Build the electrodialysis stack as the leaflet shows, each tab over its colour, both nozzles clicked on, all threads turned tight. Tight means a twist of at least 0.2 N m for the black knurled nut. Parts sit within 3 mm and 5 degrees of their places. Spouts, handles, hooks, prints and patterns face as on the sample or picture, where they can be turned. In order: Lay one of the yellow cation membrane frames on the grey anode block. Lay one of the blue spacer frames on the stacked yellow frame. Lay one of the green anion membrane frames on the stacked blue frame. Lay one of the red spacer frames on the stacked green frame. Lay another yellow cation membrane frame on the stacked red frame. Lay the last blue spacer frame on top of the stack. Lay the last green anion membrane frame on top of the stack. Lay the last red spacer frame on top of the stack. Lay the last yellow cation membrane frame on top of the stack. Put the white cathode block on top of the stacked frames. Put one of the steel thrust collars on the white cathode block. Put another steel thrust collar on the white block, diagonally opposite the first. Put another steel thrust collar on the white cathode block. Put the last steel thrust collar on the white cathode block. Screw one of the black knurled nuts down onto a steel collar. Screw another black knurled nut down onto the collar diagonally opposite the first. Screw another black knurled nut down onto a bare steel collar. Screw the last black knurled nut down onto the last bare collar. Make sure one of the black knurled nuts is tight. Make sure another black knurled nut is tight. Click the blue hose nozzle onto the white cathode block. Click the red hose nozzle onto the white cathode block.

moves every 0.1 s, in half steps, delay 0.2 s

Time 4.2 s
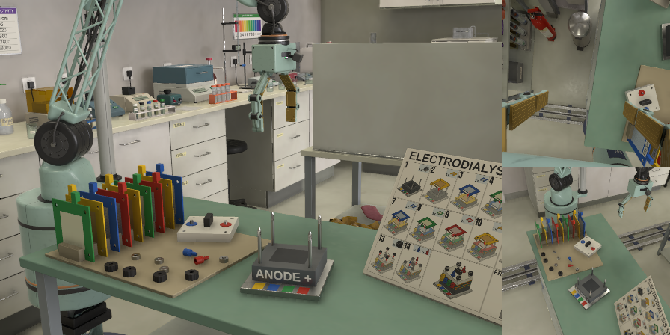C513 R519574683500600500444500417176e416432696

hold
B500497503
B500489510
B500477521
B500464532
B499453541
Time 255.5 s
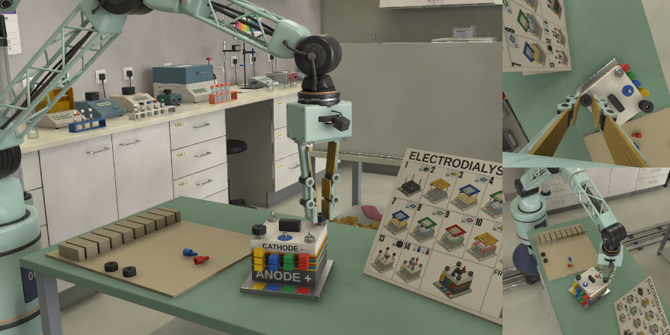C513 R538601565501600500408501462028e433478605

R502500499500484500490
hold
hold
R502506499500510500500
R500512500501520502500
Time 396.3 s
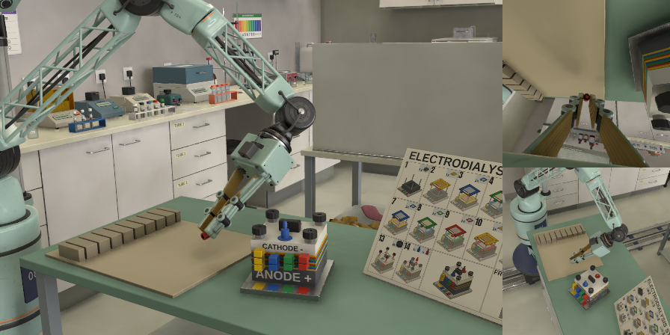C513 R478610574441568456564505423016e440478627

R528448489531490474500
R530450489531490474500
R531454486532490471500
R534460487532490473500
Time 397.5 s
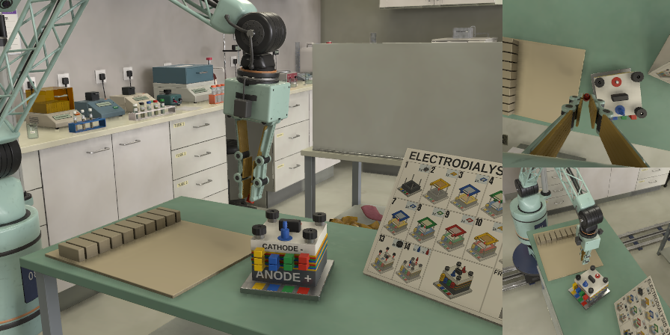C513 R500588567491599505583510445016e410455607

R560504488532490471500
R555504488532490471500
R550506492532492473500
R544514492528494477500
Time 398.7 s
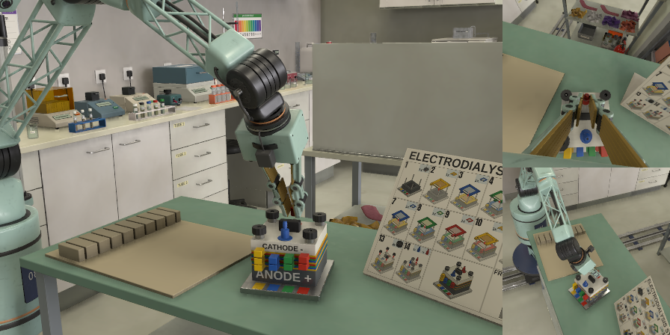C513 R522597563521587545591500458016e416472583

R500502500
R500506500
R500508500
R500508500
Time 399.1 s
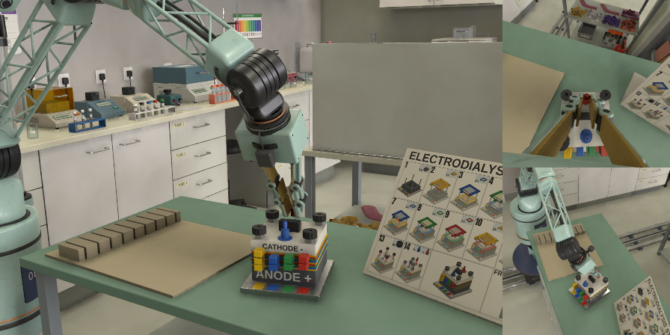C513 R522597563521587545591500458016e416472584

R500508500
R500512500
R500512500
R500512500
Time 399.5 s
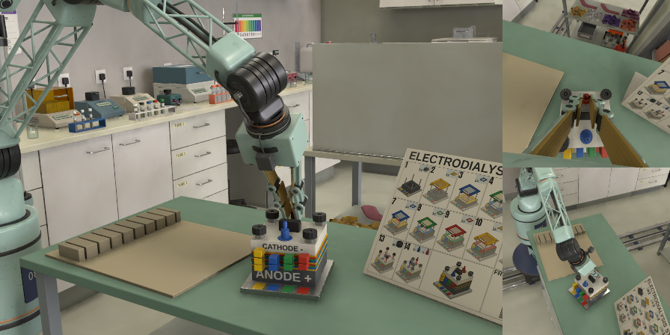C513 R522599563521587545591500458016e417472583

R500516500
R500520500
R500526500
R500524500
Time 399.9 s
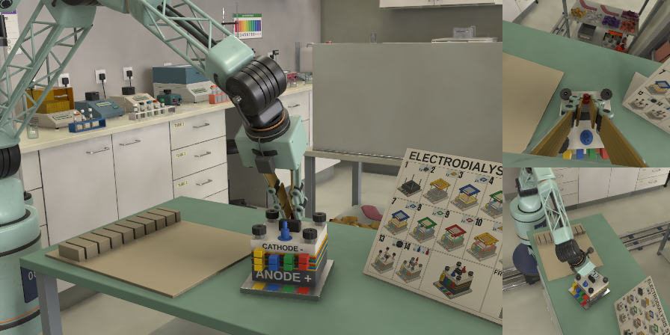C513 R522600563521586546591500458016e417473582

R500528500
R500532500497500503500
R500536500
R500530500
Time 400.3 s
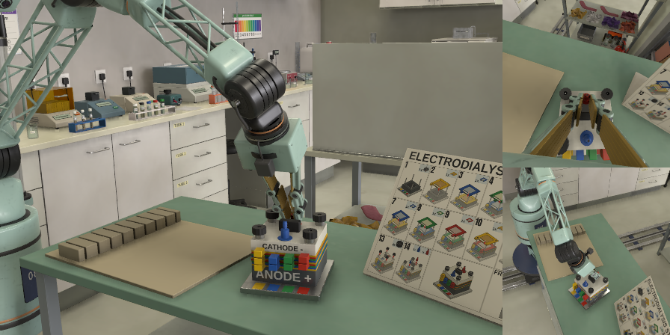C513 R522602563522586546591499458016e417473582

hold
hold
R500514500
R501500502
R501498502
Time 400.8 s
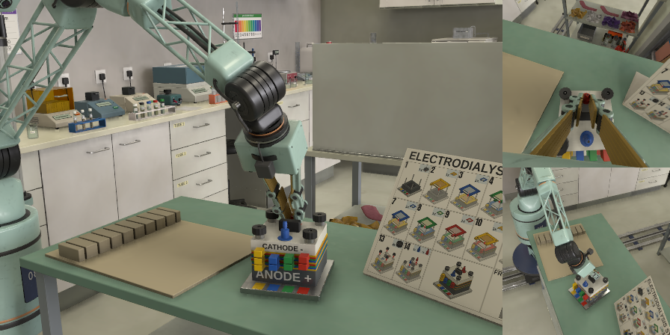C513 R522602563522586547591499458016e418474582

hold
R500498500
hold
R500498500500500500510
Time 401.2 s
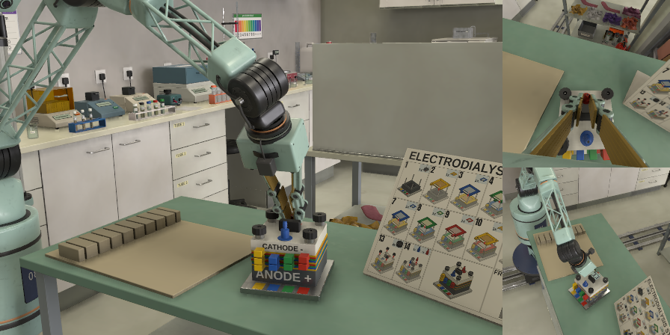C513 R522602563520587545591500458016e418473583

R500498500500500500508
hold
hold
hold
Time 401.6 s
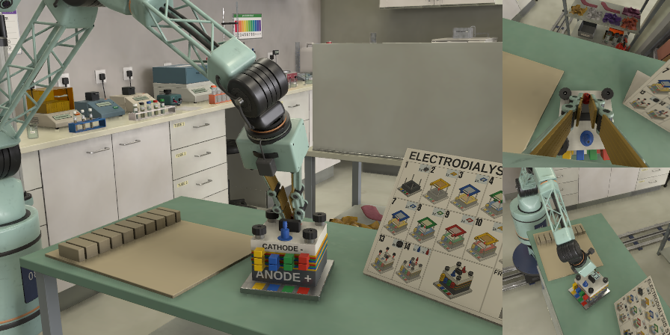C513 R522602563521587545591500458019e418473583

hold
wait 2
R499474498
R498444494
R495412491
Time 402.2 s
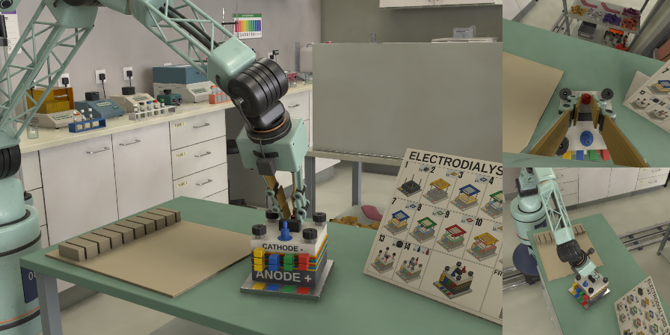C513 R523602563521587545591500458024e418473583

R496400489500500500540
R494398489500500500540
R495402487502500499540
R494422489503498501536
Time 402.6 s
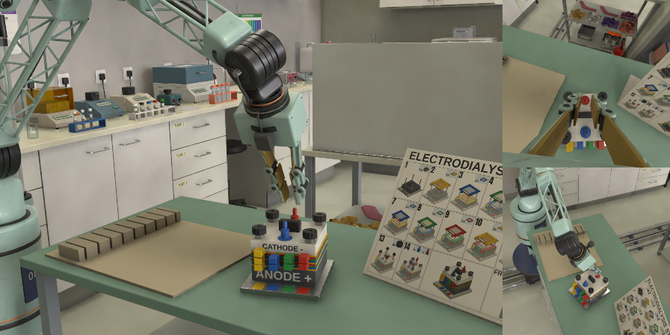C513 R522586562521587545591500458024e413468585

R497444493
R499470498
R499488498
hold
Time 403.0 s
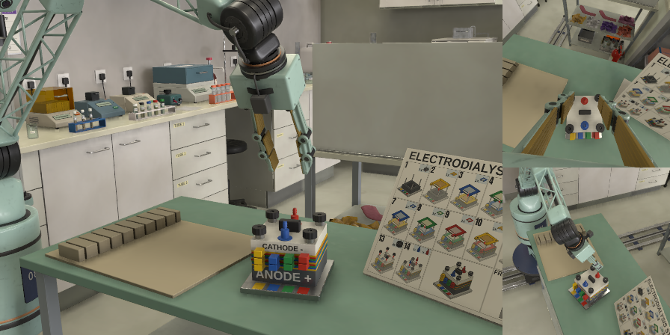C513 R521571559521587544591500458064e409464586

R500500500
hold
hold
hold
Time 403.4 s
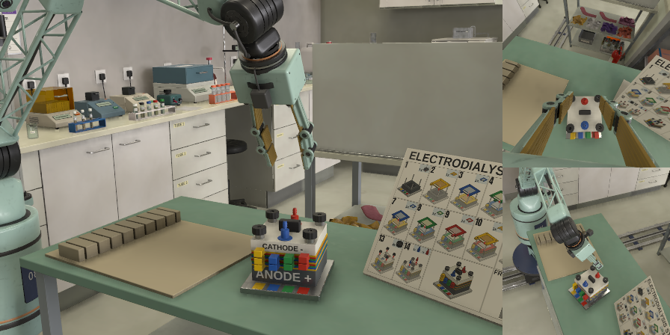C513 R521568559520587545591500459070e409464586

hold
hold
hold
hold
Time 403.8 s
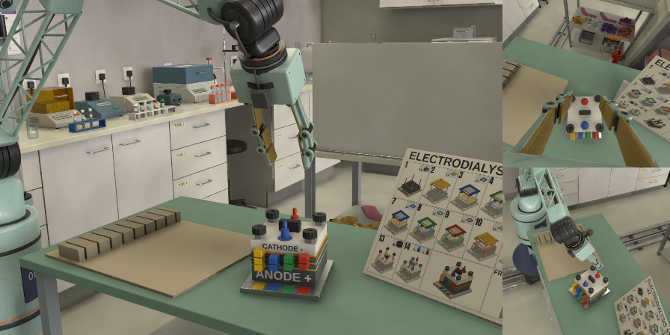C513 R521568559520587545591500459070e409464586

hold
hold
hold
hold
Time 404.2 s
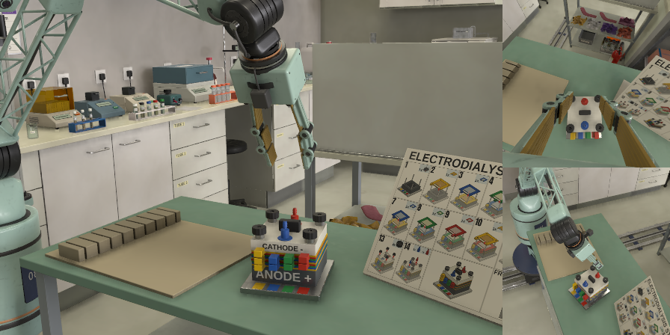C513 R521568559520587545591500459070e409464586

done
